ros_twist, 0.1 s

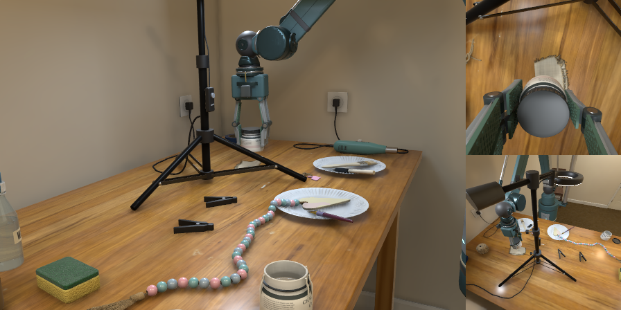R 786 -31 100, -2 0 -100, 99 17 -2, 72. Camera 168 1242 376, 46 -86 -23, -88 -47 -2

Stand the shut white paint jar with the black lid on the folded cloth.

twist: {linear: {x: 0.013, y: -0.002, z: -0.060}, angular: {x: 0.00, y: 0.01, z: 0.04}}
gripper: {position: 0.060}
